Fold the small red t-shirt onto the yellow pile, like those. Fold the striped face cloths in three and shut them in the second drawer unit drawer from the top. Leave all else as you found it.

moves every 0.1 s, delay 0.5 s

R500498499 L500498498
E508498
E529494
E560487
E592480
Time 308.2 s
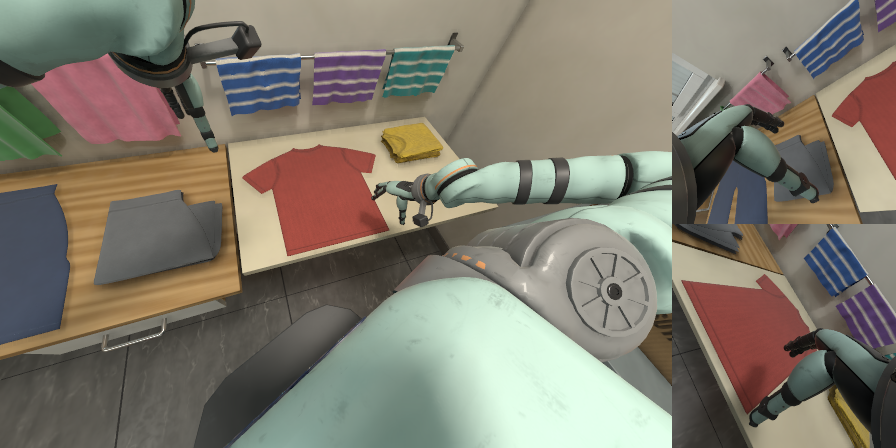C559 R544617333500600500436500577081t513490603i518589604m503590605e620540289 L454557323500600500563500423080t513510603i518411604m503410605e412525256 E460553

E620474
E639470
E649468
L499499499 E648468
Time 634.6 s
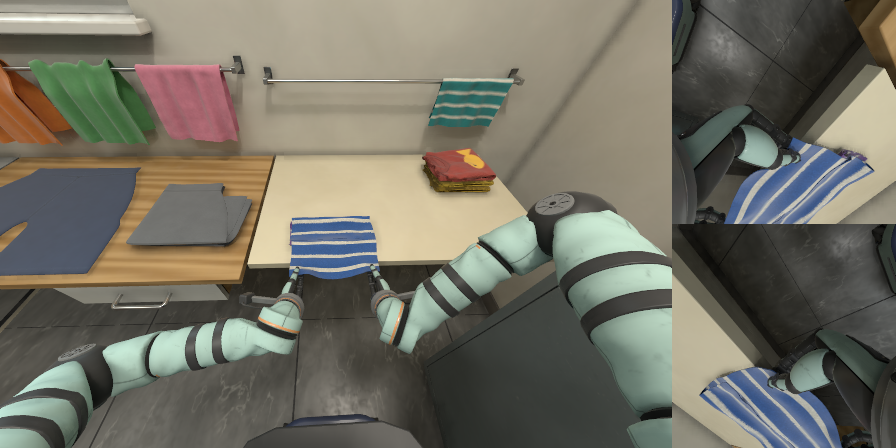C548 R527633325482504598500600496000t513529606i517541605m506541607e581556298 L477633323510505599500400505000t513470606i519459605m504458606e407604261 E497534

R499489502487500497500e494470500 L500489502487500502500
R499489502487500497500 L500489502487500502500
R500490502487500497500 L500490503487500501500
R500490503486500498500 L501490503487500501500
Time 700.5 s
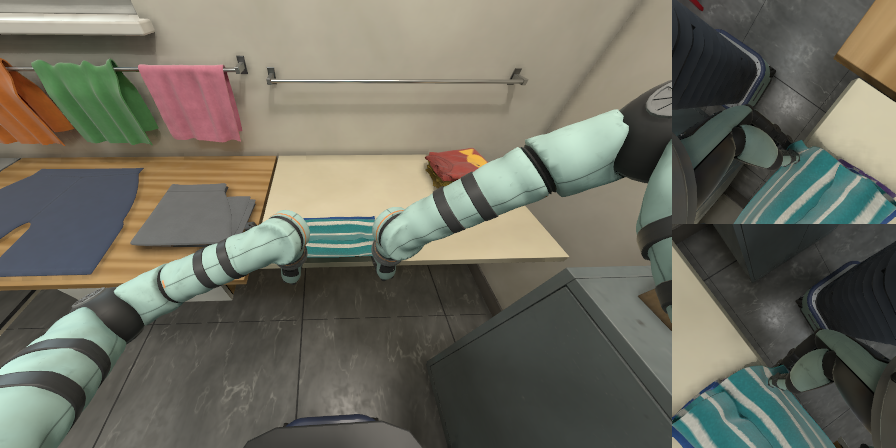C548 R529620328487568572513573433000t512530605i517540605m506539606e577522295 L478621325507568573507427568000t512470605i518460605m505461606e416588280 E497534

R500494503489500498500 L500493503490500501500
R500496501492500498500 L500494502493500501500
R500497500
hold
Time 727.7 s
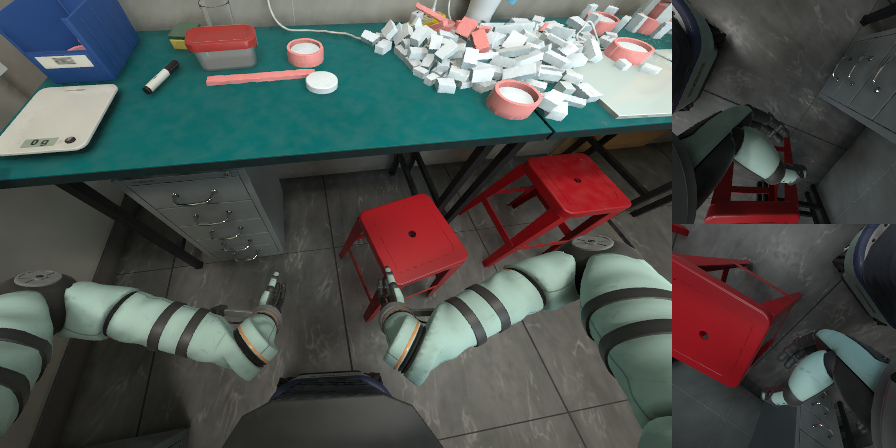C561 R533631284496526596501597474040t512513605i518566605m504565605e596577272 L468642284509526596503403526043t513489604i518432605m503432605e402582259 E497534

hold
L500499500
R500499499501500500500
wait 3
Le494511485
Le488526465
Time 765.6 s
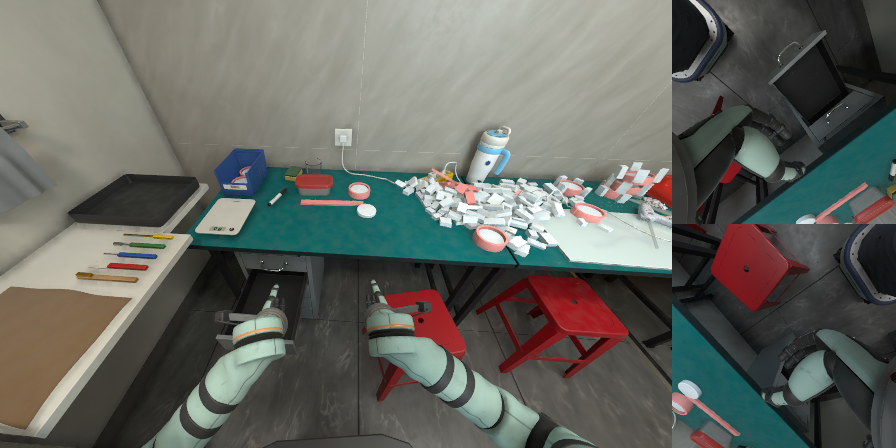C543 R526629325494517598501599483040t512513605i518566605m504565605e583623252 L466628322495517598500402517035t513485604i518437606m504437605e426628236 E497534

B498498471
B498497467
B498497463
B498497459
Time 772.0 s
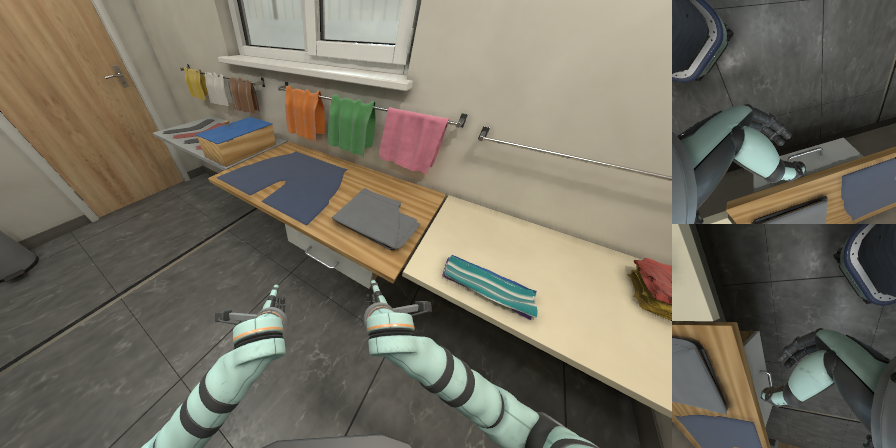C543 R526628325494517598501599483040t512513605i518566605m504565605e585623252 L466628322495517598500402517035t513485604i518437606m504437605e427628239 E497534

B519485424
B519486427
B518487432
B516488439
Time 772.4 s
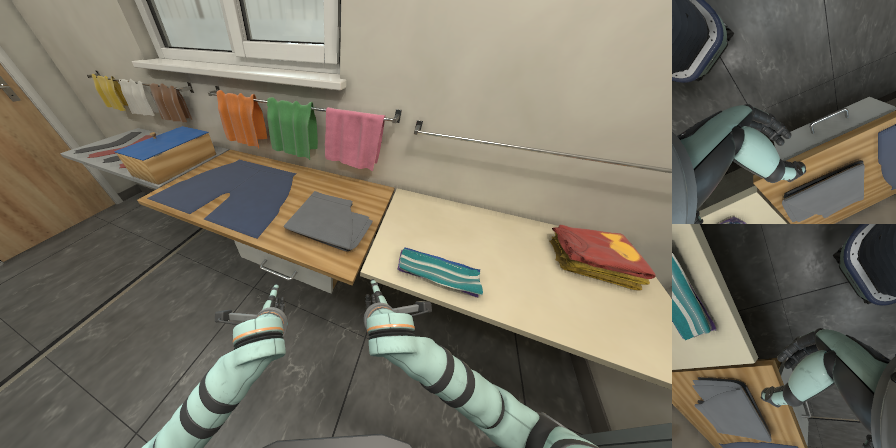C543 R526629325494517598501599483040t512513605i518566605m504565605e585623251 L466628322495517598500402517035t513485604i518437606m504437605e427628240 E497534

B514490447
B511492455
B509494465
B507495476
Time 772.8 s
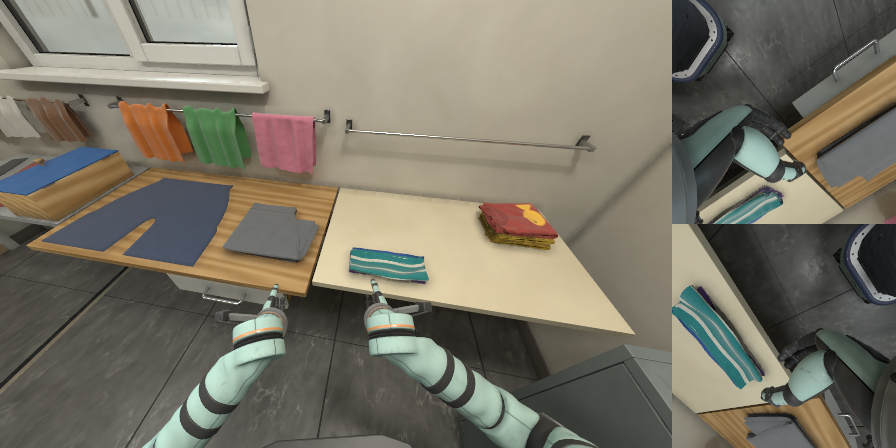C543 R525629324494517598501599483040t512513605i518566605m504565605e585623251 L466628322495517598500402517035t513485604i518437606m504437605e427628239 E497534

B503497488
hold
hold
hold
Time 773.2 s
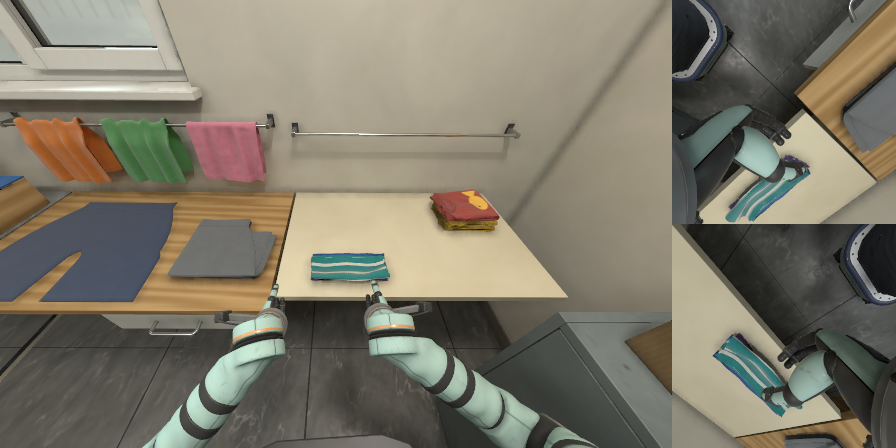C543 R525629324494517598501598483040t512513605i518566605m504565605e583623251 L466628321495517598500402517035t513485604i518437606m504437605e426628237 E497534

hold
hold
hold
hold
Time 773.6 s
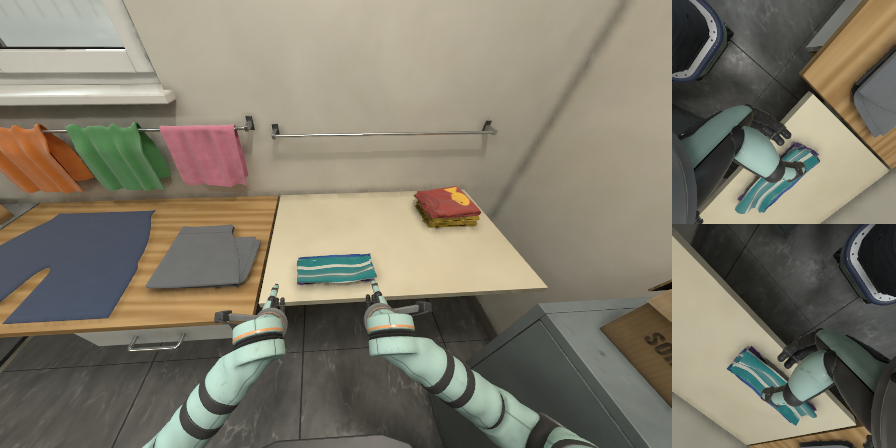C543 R525628324494517598501599483040t512513605i518566605m504565605e583623252 L466628321495517598500402517035t513485604i518437606m504437605e425628236 E497534

hold
Li500486500m500487500
Li499487500m500483501
Li500483499m500483501
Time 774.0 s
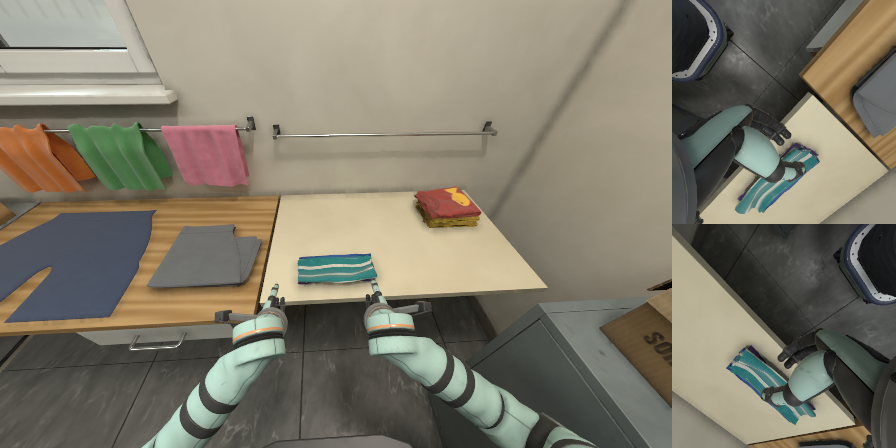C543 R526629325494517598501598483040t512513605i518566605m504565605e583623252 L466628322495517598500402517035t513485604i518437606m504437605e426628236 E497534

Li501484497m500483499
Li502484496m500483497
Li502484494m500483496
Li501485493m500483495
Li501485492m500487496
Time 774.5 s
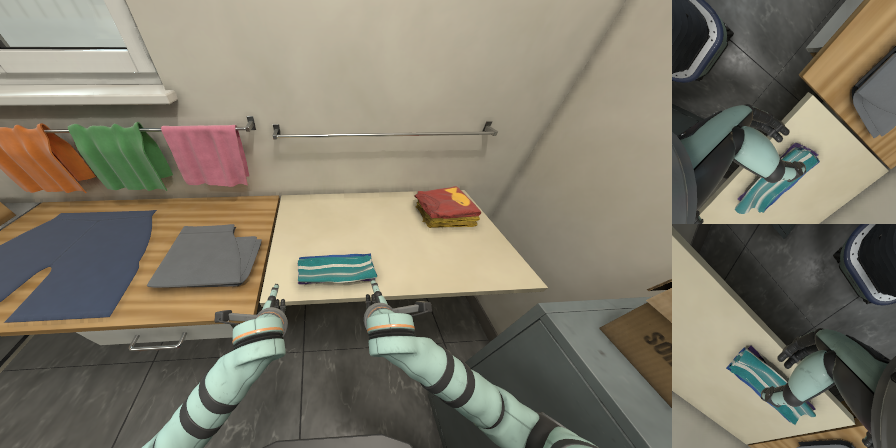C543 R526629325494517598501599483040t512513605i518566605m504565605e583623253 L466628322495517598500402517048t513485604i518425606m503423606e426628236 E497534

Lm500490497
Li500493495m500493497
Li500497498m500494497
Lm500495498
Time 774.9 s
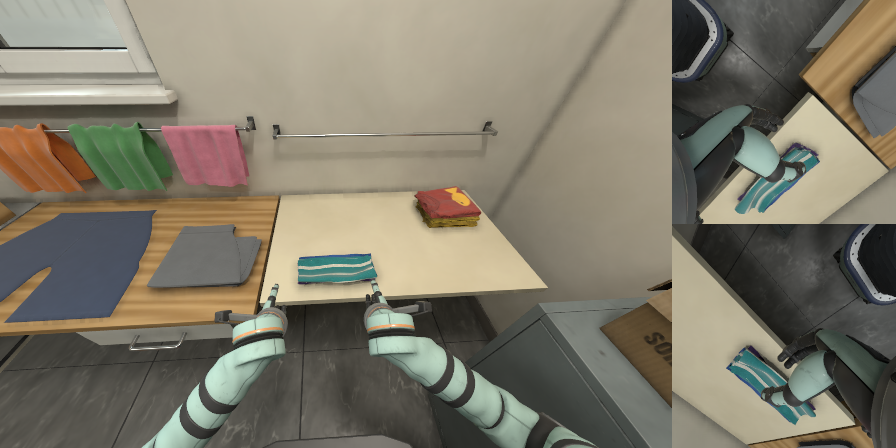C543 R526628325494517598501599483040t512513605i518566605m504565605e583623253 L466628322495517598500402517069t513485604i520405601m503402603e426628236 E497534

Ri500506500m500507500 Lm500497499
Ri499506500m500510501
Ri500510500m500510501
Ri501510499m500510500
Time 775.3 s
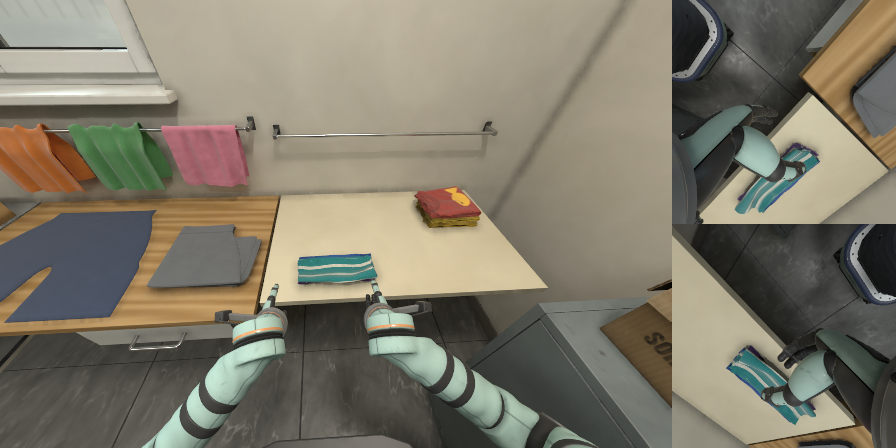C543 R526629325494517598501599483040t512513605i518566605m504565605e583623252 L466628322495517598500402517080t513485604i520391593m503389599e426628236 E497534

Ri501510499m500510500
Ri501510498m500510499
Ri500510498m500510499
Ri500510497m500510498
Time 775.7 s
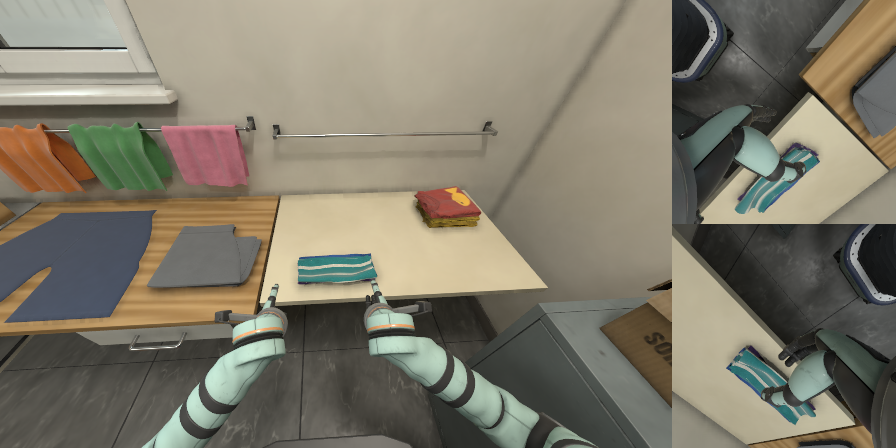C543 R526629325494517598501599483046t512513605i518571605m504573606e583623252 L466628322495517598500402517080t513485604i520390593m503385597e426628236 E497534

Ri501510497m500510498
Ri501510496m500510497
Ri501509496m500510497
Ri501509496m500510497
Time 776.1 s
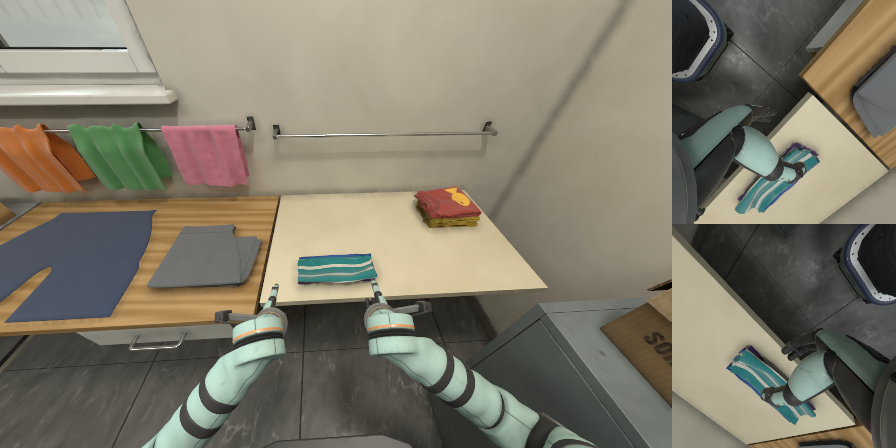C543 R526629325494517598501599483059t512513605i519584604m503585606e583623252 L466628322495517598500402517080t513485604i520390593m503385597e426628236 E497534

hold
R500498500i500505497m500506498 L501498500
R499496503499500500500i500505497m500505498 L505496503499500500500
R499494508497500500500m500504498 L510494508497500500500
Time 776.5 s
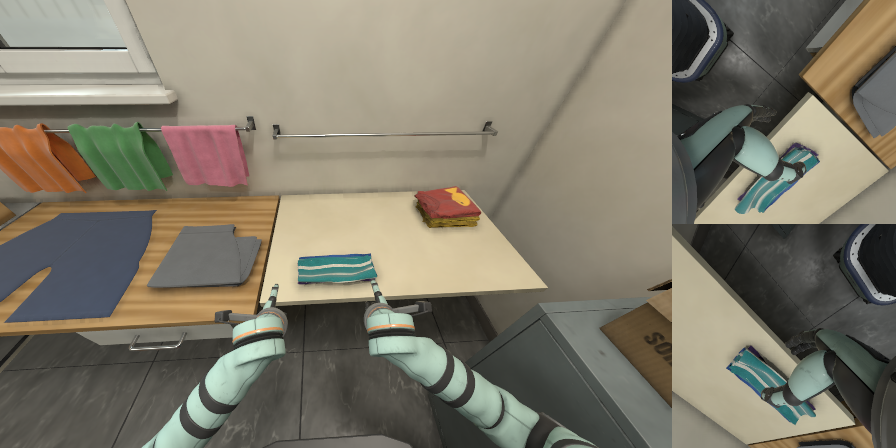C543 R526629325494517598501599483071t512513605i520596600m503598603e583623252 L466628322495517598500402517080t513485604i520390593m503385597e426628236 E497534

R499492514495500500500m500504499 L516493514495500499500e517496526
R499491519494500499500i500502498m500503499 L520491519494500499500e514491536
R498491521494499499500i500502499m500503499 L521490522494499500500e513487540
R498491522494499500500m500503499 L520491523494499500500e512484541
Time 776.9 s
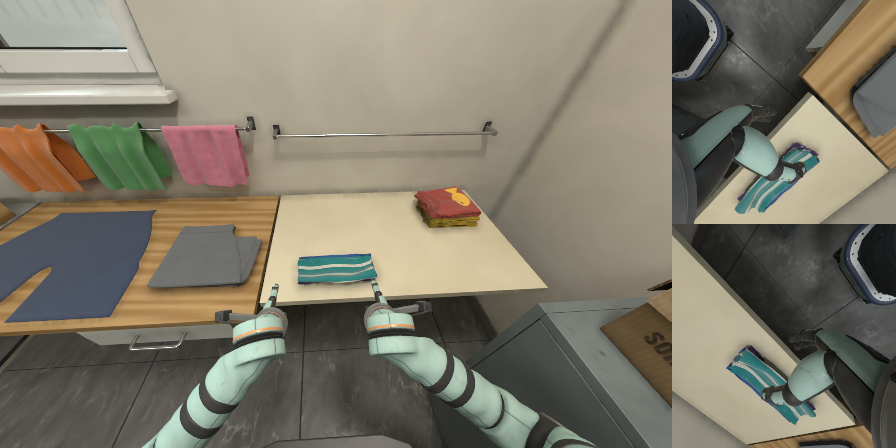C543 R526628325494517598501598483080t512513605i520605596m503607600e582623253 L466628322495518598500402518080t513485604i520390593m503385597e427628237 E497534

R498491524493500500500 L518492524493500499500e509482540
R498493525493500499500 L516493525492500499500e506478540
R497494527493500499500 L513494527492500499500e502474540
R497494528492500500500 L509495528492500499500e499471539
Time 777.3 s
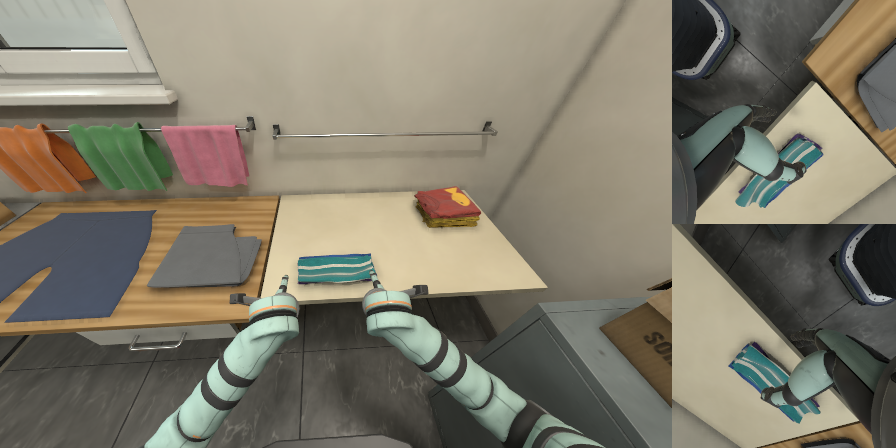C543 R525626332494525597502597475081t513513605i520609593m503612598e577621260 L473626329495525597499403525080t513485604i520390593m503385597e434625251 E497534

R497495529492499500500 L504496529492500498500e496468537
R498497530492499499500 L500496530491500498500e499469531
R498499530491500499500 L498498530491500499500
R498500530491500499500 L497501530491501499500e506471524
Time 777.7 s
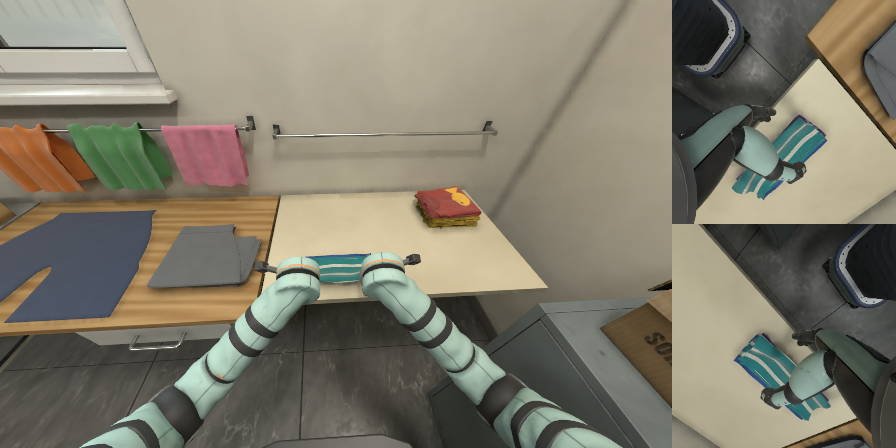C543 R524623343494536593502593465081t513513605i520610592m503615597e570617270 L481623341494536593499407536080t513485604i520390593m503385597e437615269 E497534

R498502530491500499500 L497502530491501499500e506468524
R498504529491500500500 L496504530491500499500e513468521
R497508527491500500500 L497508528491500499500
R498511524492500499500e486467522 L498512524492501499500
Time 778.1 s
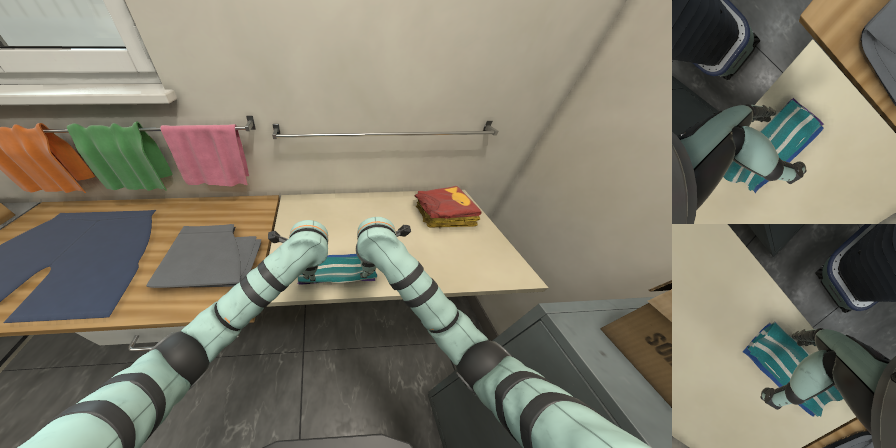C543 R523623357494548588503588452081t513513605i520610592m503615597e565609281 L483623354494548588497412548080t513485604i520390593m503385597e438602282 E497534

R500512517495500499500e490473517 L498513517494501499500
R501510510497500500500 L498510510496500499500
R501504503 L499505503
R500499499500500500500
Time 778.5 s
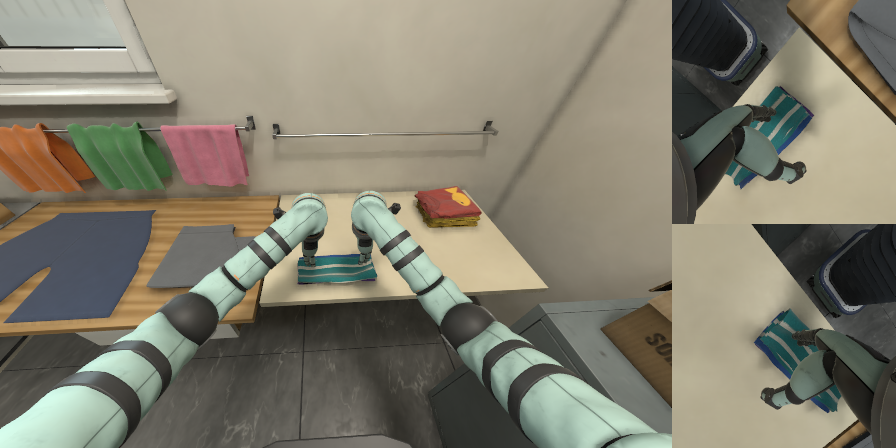C543 R522626370494560579504580440081t513513605i520610592m503615597e558596292 L482626367494560580496420560080t513485604i520390593m503385597e444588291 E497534

hold
hold
R501499498
hold
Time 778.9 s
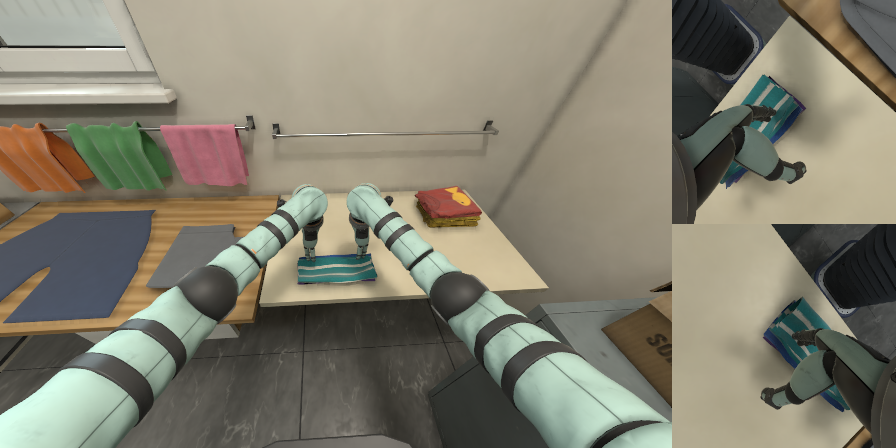C543 R521632377495567574504574433081t513513605i520610592m503615597e554588296 L482631374495567574495426567080t513485604i520390593m503385597e452580294 E497534

L499498497
hold
L499498497
hold
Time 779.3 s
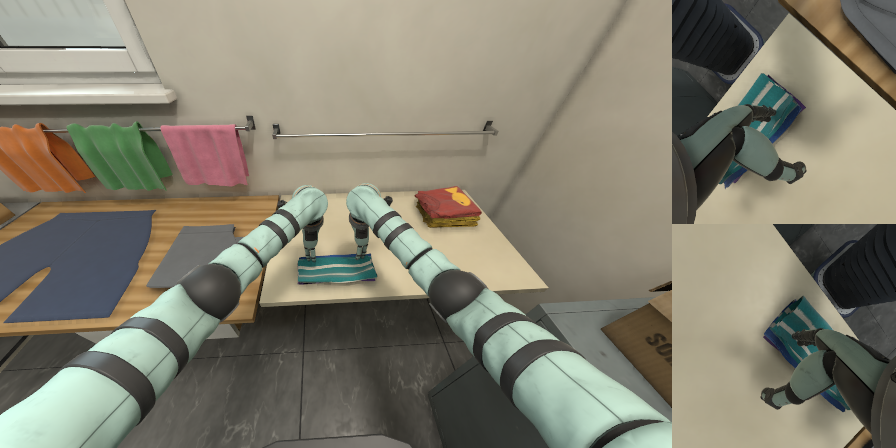C543 R521632377495567574504574433081t513513605i520610592m503615597e554588297 L482632375495567574495426567080t513485604i520390593m503385597e452581294 E497534

hold
hold
R500500499 L500500498
R500501499 L500501497
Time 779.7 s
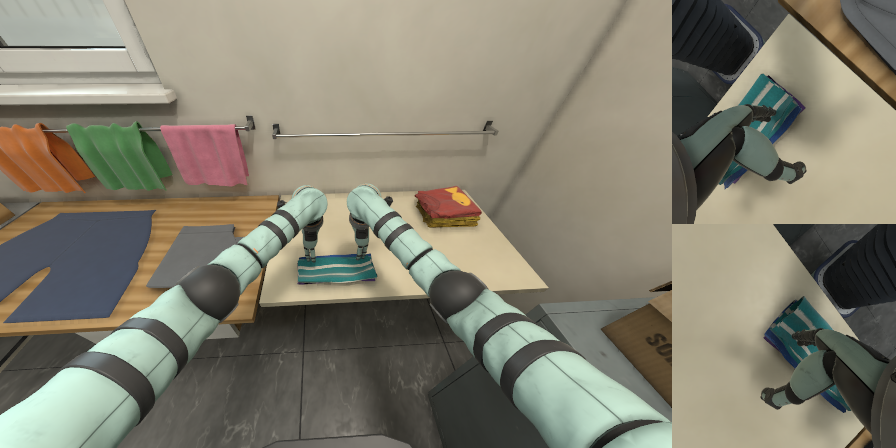C543 R522632377495567574504574433081t513513605i520610592m503615597e554588296 L481632374495567574495426567080t513485604i520390593m503385597e451581294 E497534

R500501498 L499501497
R500501498 L499501498
R500502498 L500501498
R500502498 L500501498
R500501498 L499502498
R500501498 L499501497
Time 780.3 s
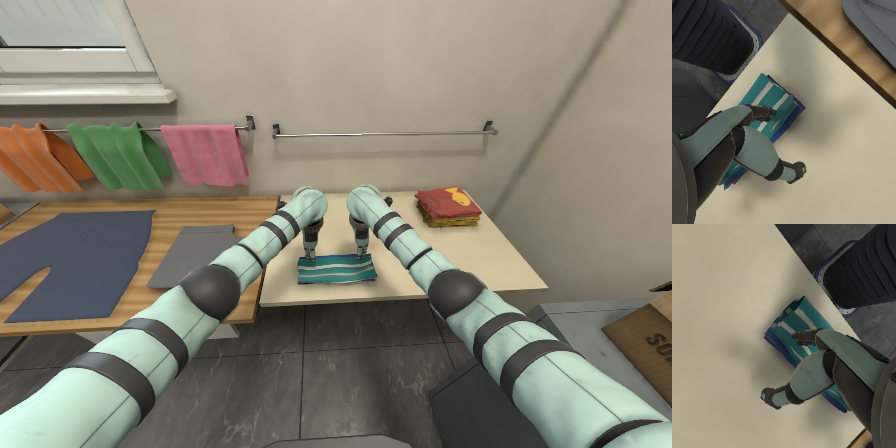C543 R522632377495567574504574433081t513513605i520610592m503615597e554588296 L482633374495567574495426567080t513485604i520390593m503385597e451582294 E497534

R500501498 L500501497
R500501498 L500501498
R500501498 L500501498
R500502498 L499502497
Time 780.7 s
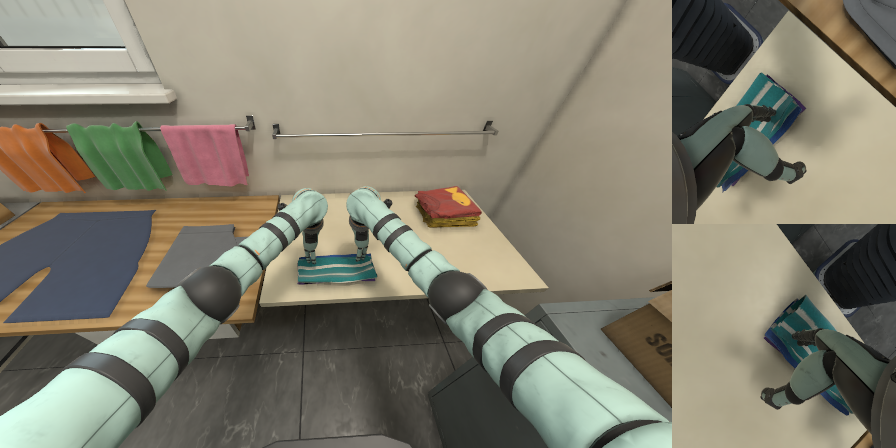C543 R522634377495567574504574433081t513513605i520610592m503615597e554588296 L482634374495567574495426567080t513485604i520390593m503385597e452582294 E497534

R500502498 L499502497
R500501498 L500501498
R500501498 L500501498
R500501498 L500501497
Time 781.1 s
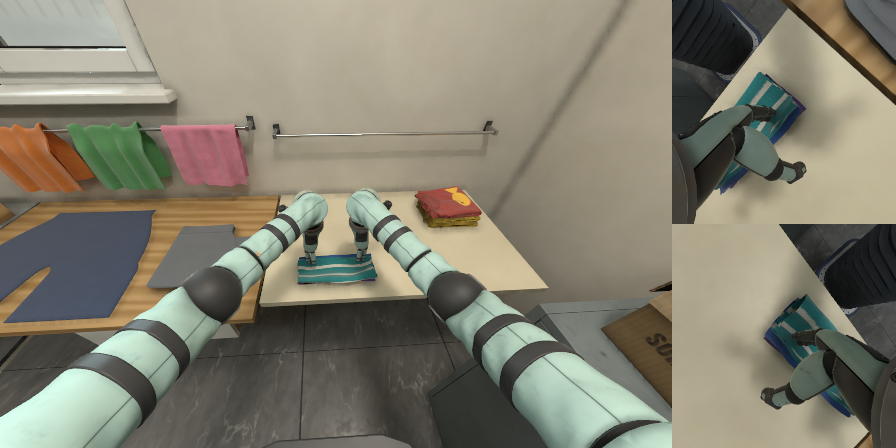C543 R522635377495567574504574433081t513513605i520610592m503615597e554589296 L482636374495567574495426567080t513485604i520390593m503385597e453582294 E497534

R500501498 L499501497
R500501498 L499501498
R500501498 L499501498
R500501498 L500501497
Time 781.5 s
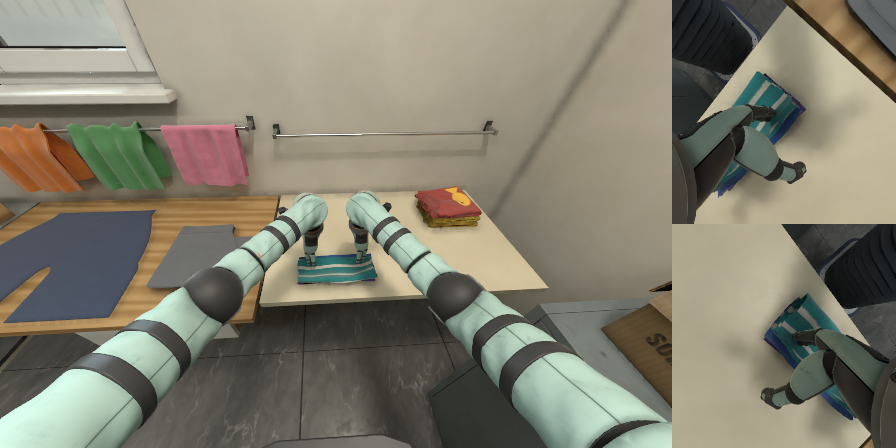C543 R522637377495567574504574433081t513513605i520610592m503615597e553589296 L482637374495567574495426567080t513485604i520390593m503385597e453582293 E497534

R500500498
hold
hold
hold
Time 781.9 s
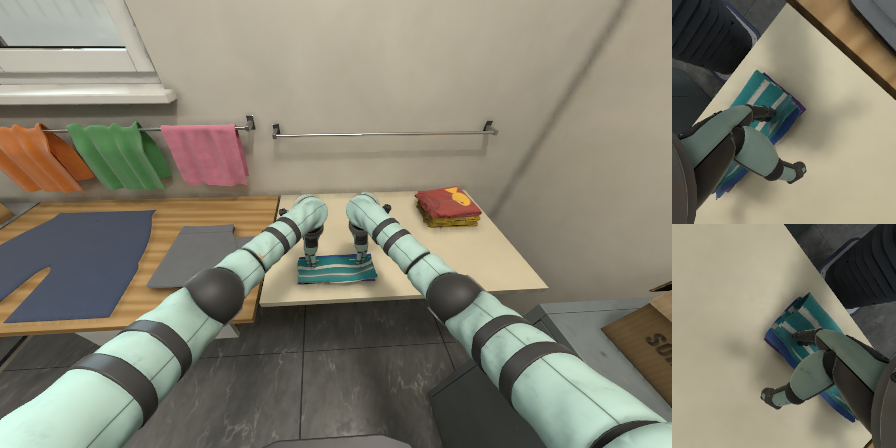C543 R522638377495567574504574433081t513513605i520610592m503615597e553589296 L482639374495567574495426567080t513485604i520390593m503385597e454582293 E497534

R500499498 L499499498
hold
R500500498 L499500498
hold
R500500499
Rm500501499 L500500498
R500500499 L500501499
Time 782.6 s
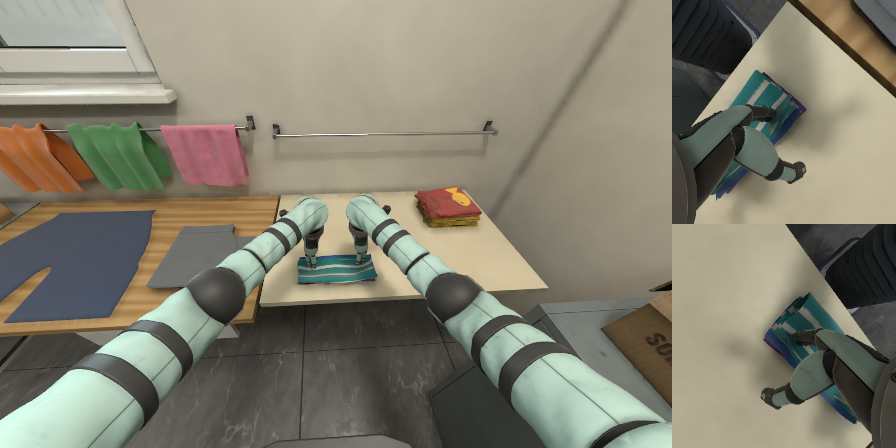C543 R522639377495567574504574433081t512513605i520610592m503614598e553589296 L482639374495567574495426567080t513485604i520390593m503386598e454582293 E497534

R500501499 L499501499
R500499499500500500500 L499498498500500500500
hold
hold
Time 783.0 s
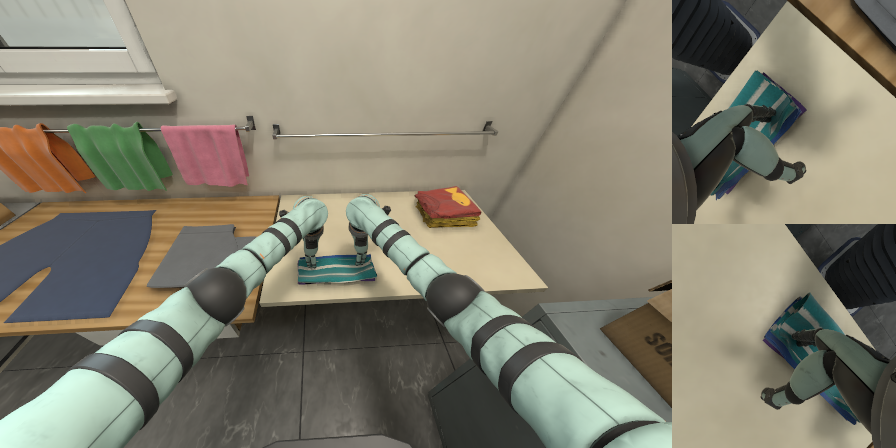C543 R522640377495567574504574433081t512513605i520610592m504614598e553589296 L482640374495567574495426567080t513485604i520390593m503386598e454582294 E497534

L500499498
hold
hold
R501499499501500500500 L499500498501500501500
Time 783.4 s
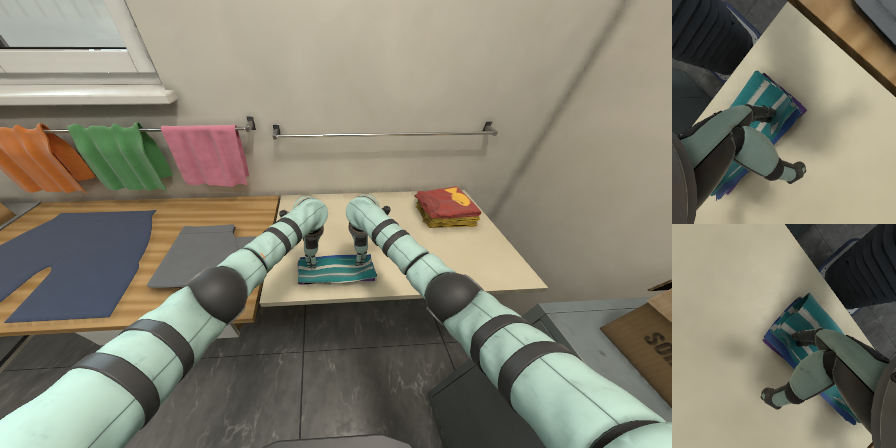C543 R521640377495568574504574433081t512513605i520610592m504613598e552589296 L482639374495568573495426568080t513485604i520390593m503387598e454582294 E497534

R501500499
R500500498 L499500497501500500500
R500500497 L500500497
R500500495 L500500496
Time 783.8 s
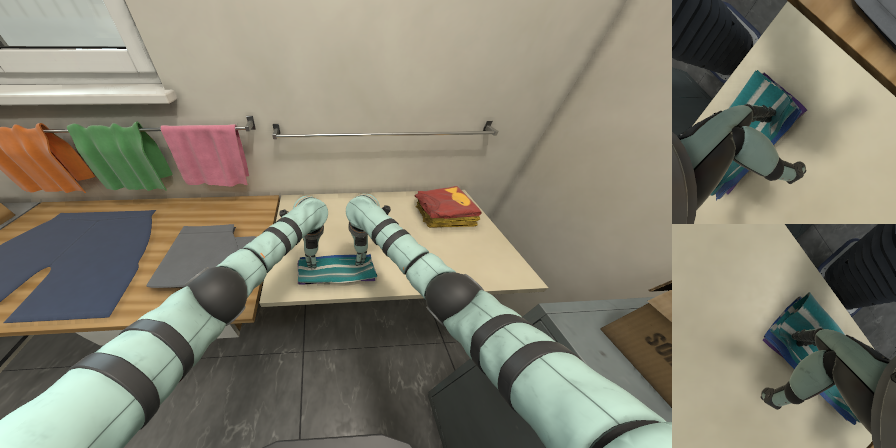C543 R521640377495567574504574433081t512513605i520610592m504613598e552589296 L482640374495568573495426567080t513485604i520390593m504386598e455582294 E497534

R501499494 L499500494
R501499494 L500499494
R501499494 L500499494
R501499494 L500499493
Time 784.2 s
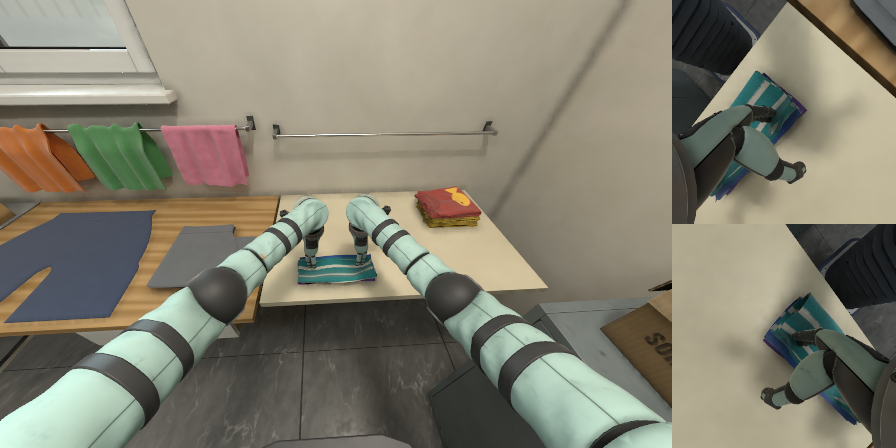C543 R521640377495567574504574433081t513513605i520610592m504613598e553589296 L482640374495567574495426567080t513485604i520390593m503387599e454582294 E497534

R501499494 L500499493
R501499494 L500499494
R501499494 L500499494
R501499494 L500499493
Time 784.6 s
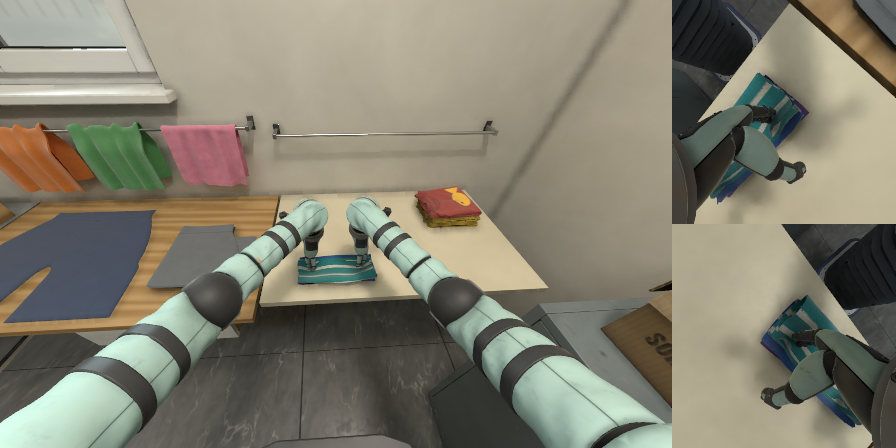C543 R522640375495567574504574433081t512513605i520610592m504612599e555592294 L482640372495567574495426567080t513485604i520390593m503389599e451585292 E497534

R501499494 L500499493
R501499494 L500499493
R501499495 L500499494
R501499496
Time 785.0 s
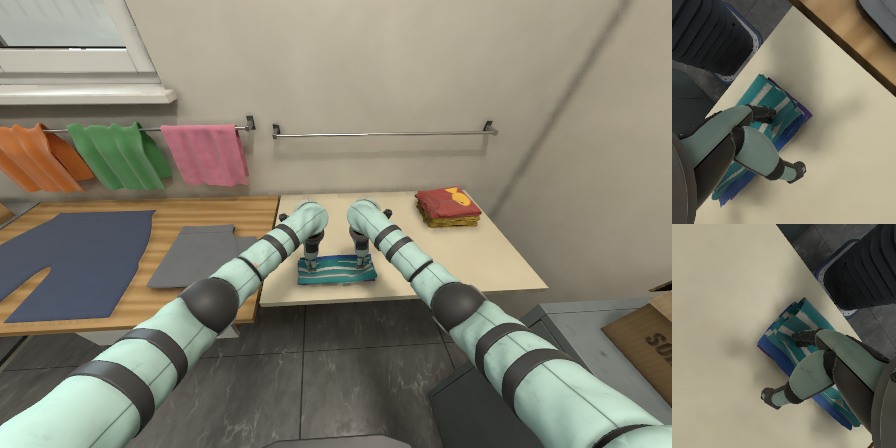C543 R522640373494567574504574433081t512513605i520610592m504611599e556594293 L482640370495567574495426567080t513485604i520390593m503389600e449588291 E497534

L500499497
hold
hold
hold
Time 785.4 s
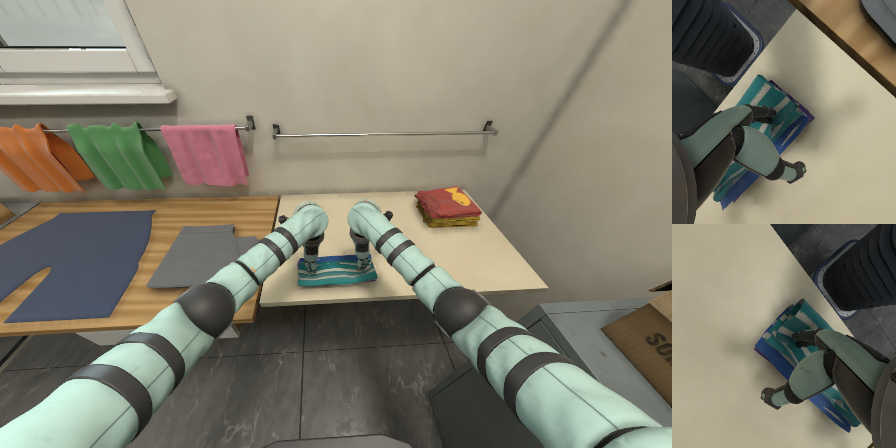C543 R522640371495567574504574433081t512513605i520610592m503611599e558596292 L482640368495567574495426567080t513484604i520390593m503389600e448590290 E497534

R500499499 L500499499
R500499500 L500499500
R500499502 L500499501
R500499503 L500499503
R500499503 L499499503
R499499504 L499499503
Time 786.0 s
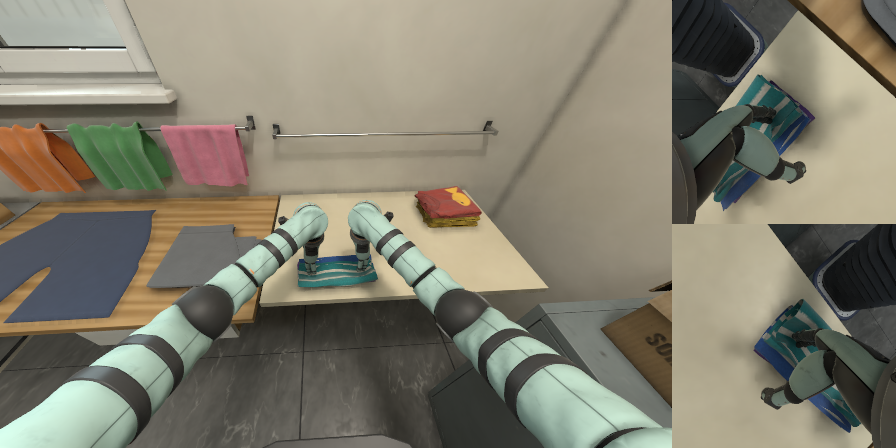C543 R522640371495567574504574433081t512513605i520610592m503611599e558596292 L482640368495567574495426567080t513485604i520390593m503389600e447590290 E497534

R500499504 L499500504
R500499504 L500500504
R500500505 L500499504
R500500505 L499500505
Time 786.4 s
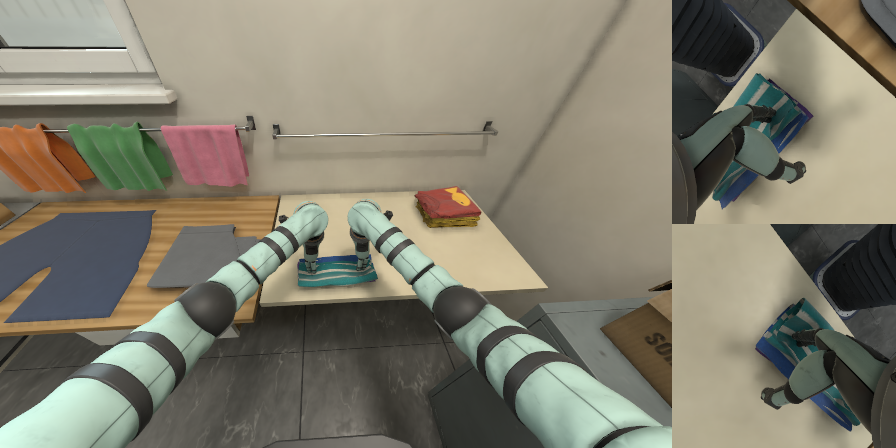C543 R522640372495567574504574433081t512513605i520610592m503614598e556594293 L482640370495567574495426567080t513485604i520390593m503386598e449588291 E497534

R500499505 L499500504
R500499505 L499499504
R500500505 L499500505
R500500504 L499500504
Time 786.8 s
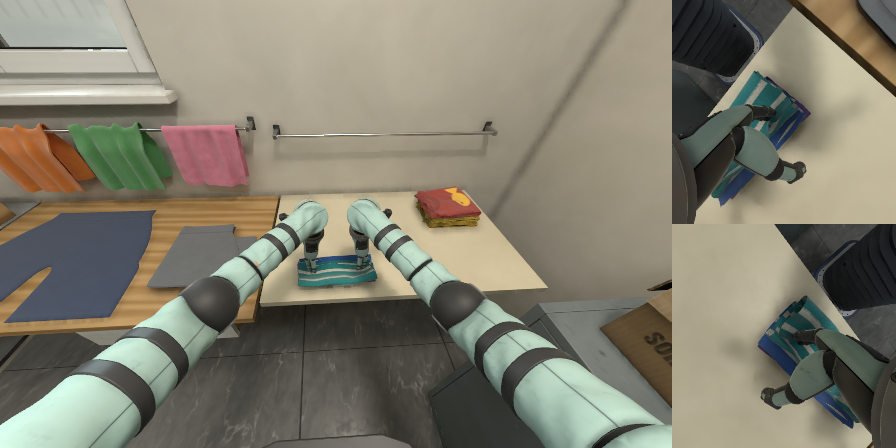C543 R522640375494568574504574433081t513513605i520610592m503616596e555592295 L482640372495568574495426567080t513485604i520390593m503383596e451586293 E497534

R499499504 L499499504
R499499504 L499499504
R500500503
hold
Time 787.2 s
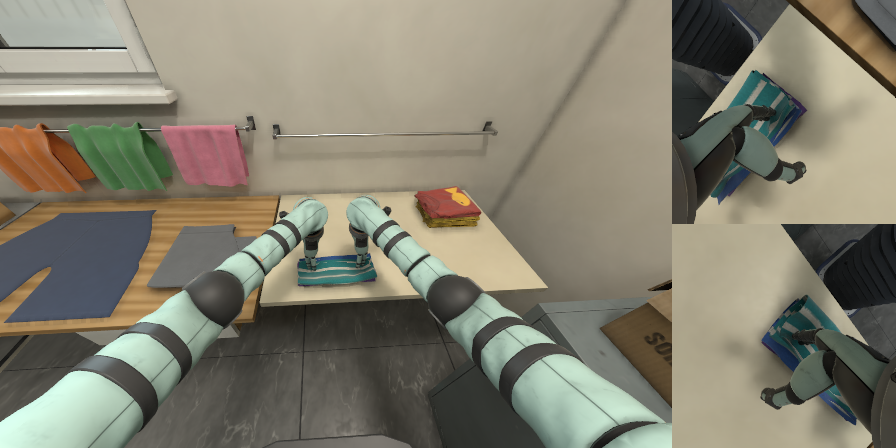C543 R522640377495568573504574432081t513513605i520610592m503617596e553590296 L482640374495568573495426568080t513485604i520390593m503382595e454583294 E497534

hold
hold
hold
hold
